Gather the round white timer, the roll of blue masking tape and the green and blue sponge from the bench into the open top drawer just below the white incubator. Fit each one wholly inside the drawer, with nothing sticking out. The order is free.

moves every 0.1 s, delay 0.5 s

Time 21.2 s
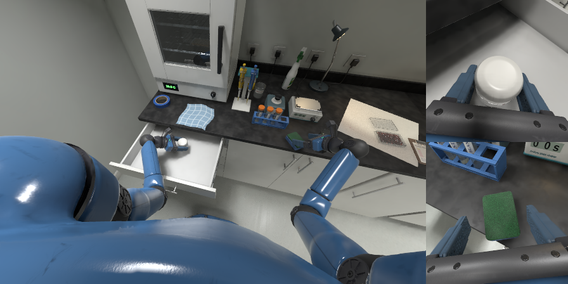C556 R617648356475569568594500535094e584638261 L457687373575558533540500408065e442644279

L500504500
L500508500
L500510500
L500509499500500500523
L500507499
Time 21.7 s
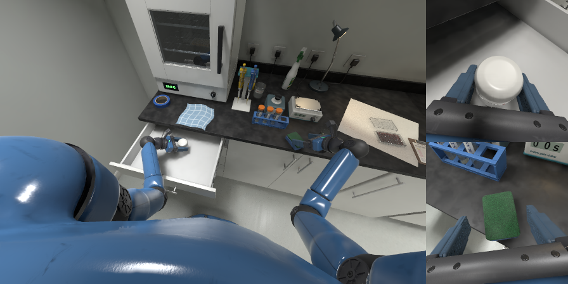C556 R617648356475569568594500535094e584638261 L457687373575558533540500409065e442644279

L500505500
hold
hold
hold
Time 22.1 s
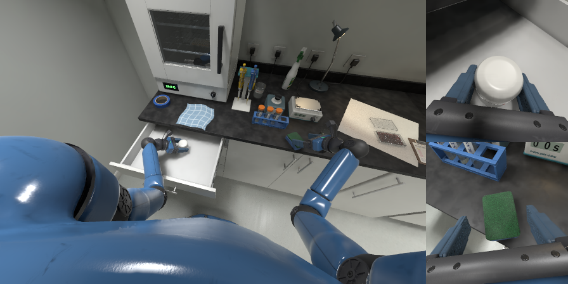C556 R617648356475569568594500535094e584638261 L457691373575558533540500408065e442644280

hold
hold
hold
R499508506 L497486499500497500500
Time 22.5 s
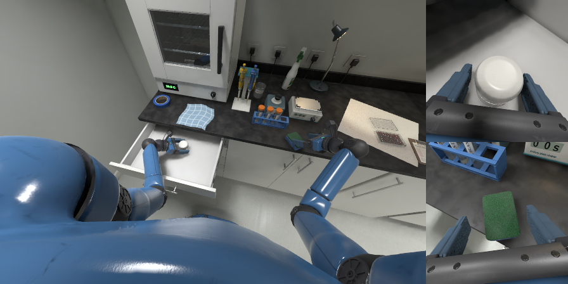C556 R617648356475569568594500535094e584638261 L457693373575558533540500409088e442644280

R498516513 L494472498500494500464
R497519515 L491460499500490500500
R497519513500500500466 L489452501500488500500
R498516510 L487449506500486500500
R498510506 L485450511500485500500
R498505503 L483453519500484500500
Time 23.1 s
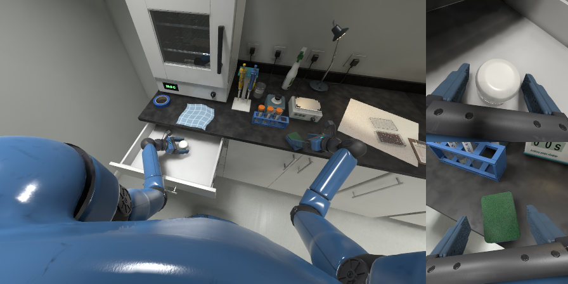C556 R617652359474569568594500535094e584637262 L456687372573558536545500411088e443645277

R499502501 L482458526500484501500
L481465535500484501500
L481472542499483500500
L481482548499482500500
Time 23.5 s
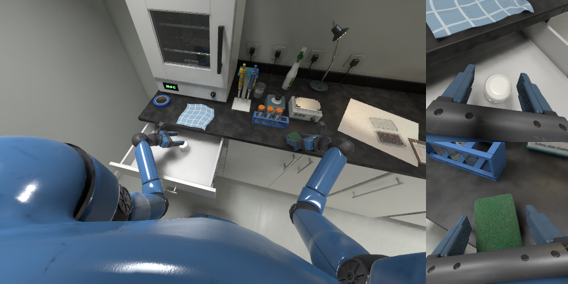C556 R616658364474569568594500535077e583637263 L450665375563558551562500422057e444646273

L481490551500482501500
L482496551500483501500
L483499551500483500500
L483501552500484500500
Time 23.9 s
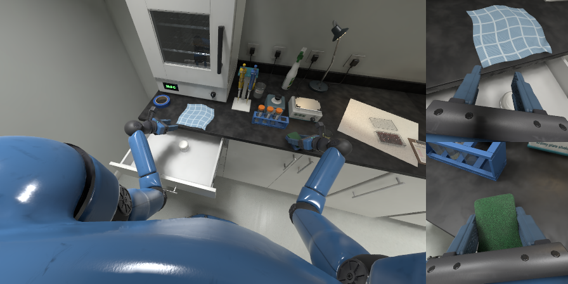C556 R616659364474569568594500535061e583637263 L441649390548560564580500440052e441643283

L483502552499485501500
L483503550499485501500
L484503547500487501500
L487504536500491501500
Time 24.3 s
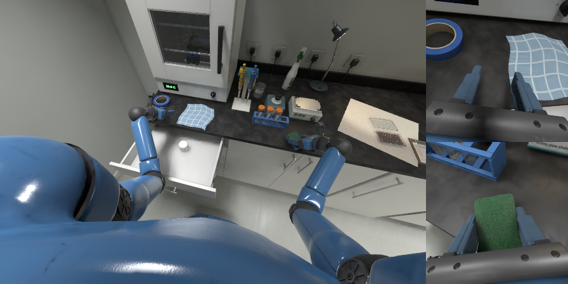C556 R616659364474569568594500535061e583637263 L434646410532560573592500460052e439639293

L489504524500493500500
L494503511
L498502503
L500501500500500501500
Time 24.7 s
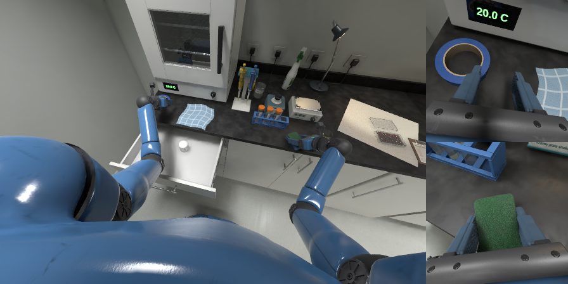C556 R616659364474569568594500535061e583637263 L426647435513561578599500484052e438626313

hold
hold
L500500500
hold
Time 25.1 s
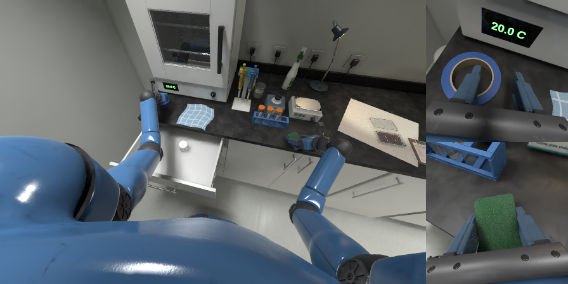C556 R616659364474569568594500535061e583637263 L423648442508561579600499490052e437621318

hold
L500500500
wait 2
R493489498500499500500
R485479495500498500500
R471476493500496500497
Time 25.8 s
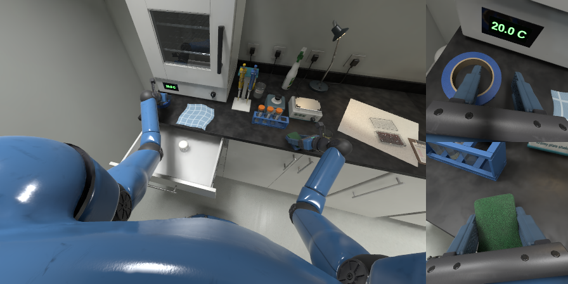C556 R616659364474569568594500535061e583637263 L423648442508561579600500490052e437621318

R458477493500495500496
R451482493500495500509
R448488494500495500500
R447494495500494500500 L500500500
R447498495500494501500
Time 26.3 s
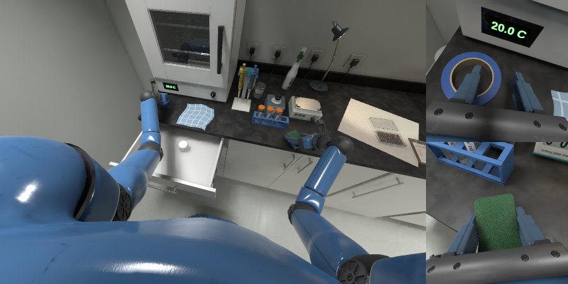C556 R608652362472569567592500538061e580638262 L423648442508561579600500490052e437621318

R447500495500494501500
R446501495501494500500
R446502495501494500500
R447504496500493501500
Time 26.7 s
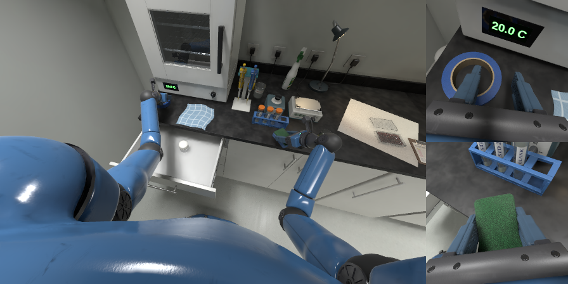C556 R586646360468569564589499545061e572641259 L423648442508561579600500490052e437621318

R447505496500493501500
R447507496500494500500
R448508496500494500500
R448510495500493501500
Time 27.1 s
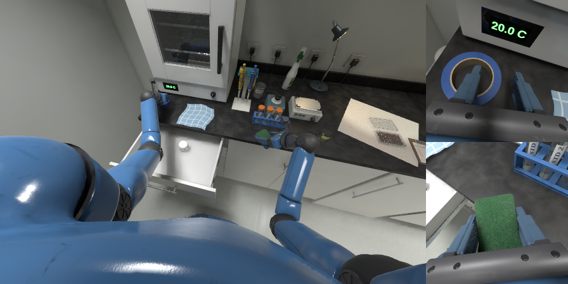C556 R562647358462569562585499553061e564644254 L423648442508561579600500490052e437621318

R448511494500493501500
R449513494500494500500
R449515494500494500500
R449516494500494500500
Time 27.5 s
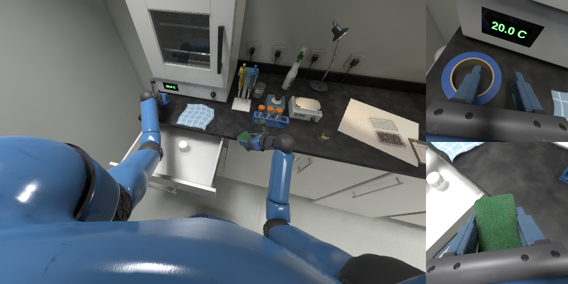C556 R538650356456569557579500561061e558645251 L423648442508561579600500490052e437621318

R451518494500494500500
R452520494500494500500
R452522494500494501500
R454524493500495501500
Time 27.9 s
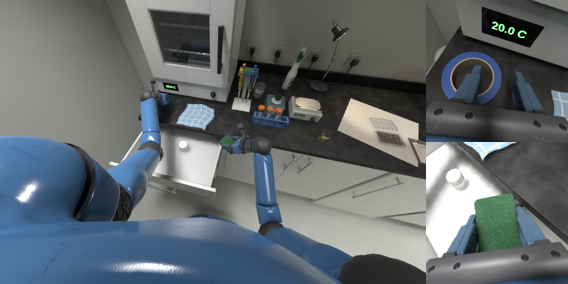C556 R515656354451569553573500568061e554646249 L423648442508561579600500490052e437621318

R455526493500495500500
R456528493500495500500
R458529493
R461528494501498501500
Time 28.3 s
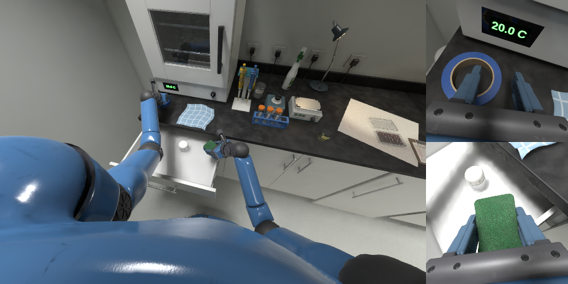C556 R493665351446569548566500575061e549645250 L423648442508561579600500490052e437621318

R470524495
R480517497
R490508499500500500500
R497502499
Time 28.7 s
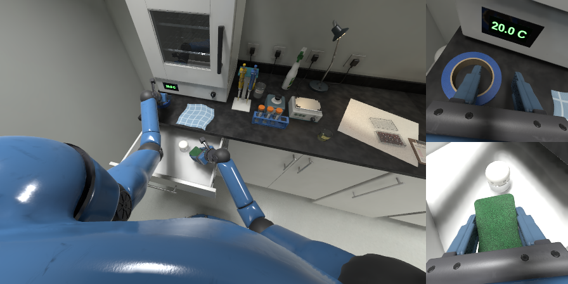C556 R473678348443569544562500579061e544644252 L423648442507561579600500490052e437621318

hold
R501500500
hold
hold
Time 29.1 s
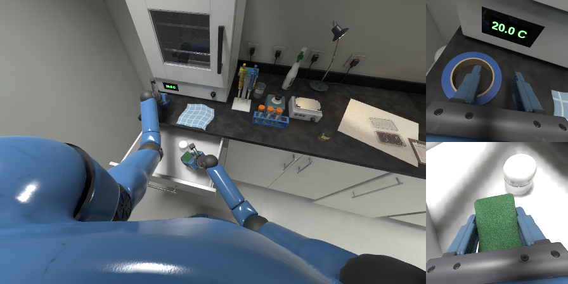C556 R463686346442569544560500580061e540643253 L423648442508561579600500490052e437621318

R500509500
R500519500500500500523
R500518500
R501513500
R501507500
hold
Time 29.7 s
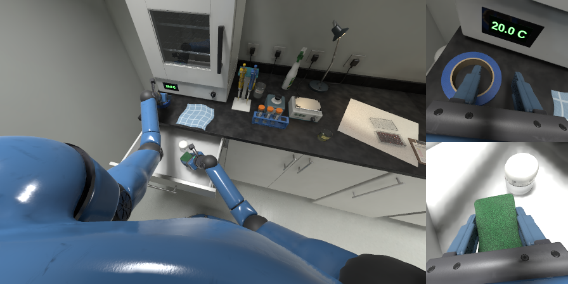C556 R463686346442569544560500580061e540643253 L423648442508561579600500490052e437621318

hold
hold
hold
hold
